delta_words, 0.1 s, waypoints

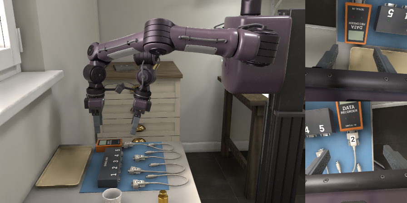R -81 416 1022, -27 96 -7, -5 6 100, 110. L -216 403 999, 0 100 0, 7 0 -100, 72. Base. Camera 505, 0 29 96, 100 1 0

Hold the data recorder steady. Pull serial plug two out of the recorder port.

R left 3 up 4 near 9 tipaway 2 ccw 1 tipleft 3 L right 0 tipaway 0 B500500500
